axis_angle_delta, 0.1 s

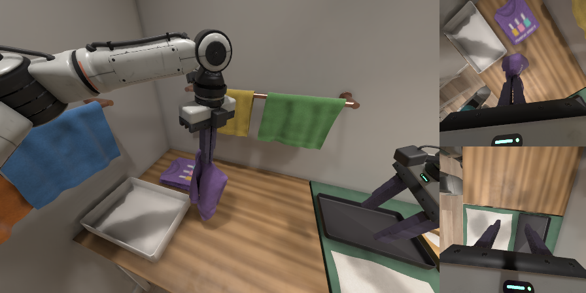R 407 -317 1013, 10 7 -99, 98 -17 9, 69. L 474 109 1088, 4 9 -99, 80 -60 -3, 4. Base. Head 10 35. Camera 157 16 1358, 81 14 -57, 18 -98 0

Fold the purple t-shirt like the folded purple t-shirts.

right position: 0.0 0.0 0.0; rotation: -0.15 -0.10 -0.98 0.1
left position: 0.8 0.9 0.2; rotation: 0.04 -0.22 0.97 6.7; gripper: 0.0
base: 0.0 0.0 0.0
head: 0.1 -0.1
